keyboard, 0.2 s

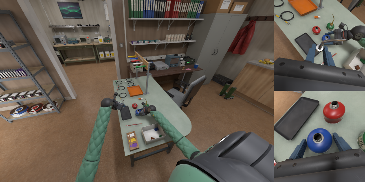R 18 836 703, -63 67 39, 53 0 85, 80. L -131 617 603, 41 68 61, 83 0 -56, 23. Camera 857, 0 60 80, 100 0 0

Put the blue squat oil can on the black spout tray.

R> a1 s1 x21 L> x10
